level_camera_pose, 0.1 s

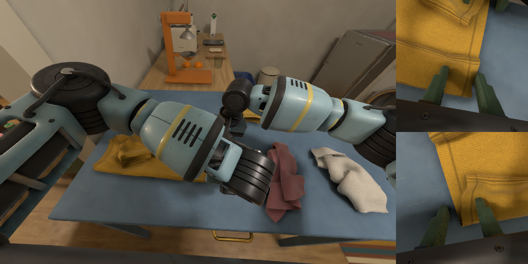R 83 407 309, -10 99 0, -99 -10 6, 40. L 67 403 188, -8 90 43, 99 11 -5, 40. Base. Head 3 48. Camera 1222, 0 74 67, 100 0 0
R521602327490599500401490506040 L517601297492590543599511495040 B500500500 E500500

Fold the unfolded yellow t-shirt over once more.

L517601297492590543599511495043
